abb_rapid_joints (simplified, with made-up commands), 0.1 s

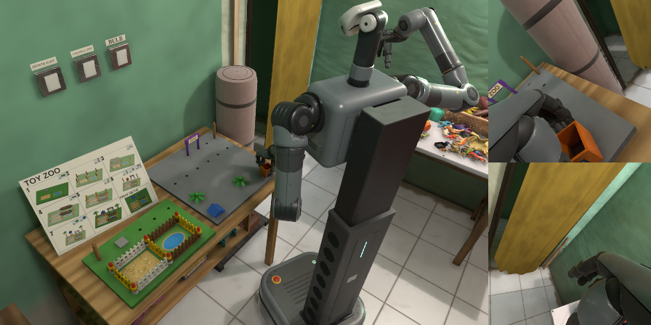R joints -28 68 66 122 -105 98 -156, 359 -451 485, 0 -1 -100, 92 -39 0, 96, tips 17 -13 122, 29 106 123, 6 107 125, -18 107 121. L joints -22 13 -44 112 -34 -63 54, 377 85 56, 0 0 -100, -99 -13 0, 55, tips 17 -11 124, 27 -83 125, 6 -83 125, -13 -40 67. Torso joints 753. Base. Camera -659 782 1107, 67 -38 -64, -47 -88 3
T_ROB_R: MoveAbsJ [-28.4,68.5,66.1,121.9,-104.9,97.8,-156.2], v10, fine, tool0;
T_ROB_R: g_MoveTo 96.0;
T_ROB_R: Set_thumb [16.9,-12.7,121.9];
T_ROB_R: Set_index [29.1,106.0,123.5];
T_ROB_R: Set_middle [5.6,107.0,124.6];
T_ROB_R: Set_ring [-18.0,106.8,121.1];
T_ROB_L: MoveAbsJ [-22.0,13.1,-44.2,112.4,-34.0,-63.4,54.3], v10, fine, tool0;
T_ROB_L: g_MoveTo 55.3;
T_ROB_L: Set_thumb [16.9,-11.2,123.7];
T_ROB_L: Set_index [26.8,-82.9,124.6];
T_ROB_L: Set_middle [5.6,-83.0,124.5];
T_ROB_L: Set_ring [-13.1,-40.4,66.8];
Set_torso [753.0];
Set_base [0.0,0.0,0.0];

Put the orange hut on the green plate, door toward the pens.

T_ROB_R: Set_thumb [16.8,-12.7,121.9];
T_ROB_L: MoveAbsJ [-22.0,13.1,-44.2,112.5,-34.0,-63.4,54.2], v10, fine, tool0;
T_ROB_L: g_MoveTo 48.7;
T_ROB_L: Set_thumb [16.9,-16.1,123.6];
T_ROB_L: Set_index [26.8,-77.9,124.6];
T_ROB_L: Set_middle [5.6,-78.0,124.5];
T_ROB_L: Set_ring [-13.2,-40.1,66.8];
Set_base [0.0,0.1,0.0];
